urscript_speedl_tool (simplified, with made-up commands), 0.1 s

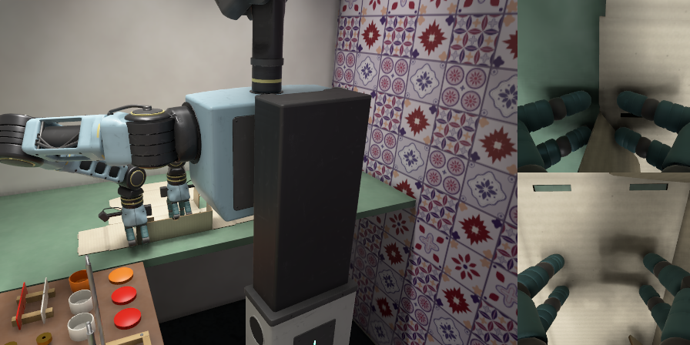R -245 591 1053, 0 100 0, 41 0 -91, 76, tips 19 -46 131, 19 46 131, -19 46 131, -19 -46 131. L -346 609 932, 0 100 0, -42 0 91, 20, tips 19 18 110, 19 -18 109, -19 -18 109, -19 18 108. Base. Camera 607, 1 37 93, 100 -1 0

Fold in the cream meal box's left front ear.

right: speedl(in_tool([0.001, -0.004, 0.000, 0.00, 0.00, 0.00]), a=5)
right: rq_move(117)
right: set_thumb([0.000, 0.000, 0.000])
right: set_index([0.000, 0.000, 0.000])
right: set_middle([0.000, 0.000, 0.000])
right: set_ring([0.000, 0.000, 0.000])
left: speedl(in_tool([-0.113, -0.036, 0.000, 0.00, 0.00, 0.00]), a=5)
left: rq_move(210)
left: set_thumb([0.000, 0.000, 0.000])
left: set_index([0.000, 0.000, 0.000])
left: set_middle([0.000, 0.000, 0.000])
left: set_ring([0.000, 0.000, 0.000])
set_base([0.000, 0.000, 0.00])
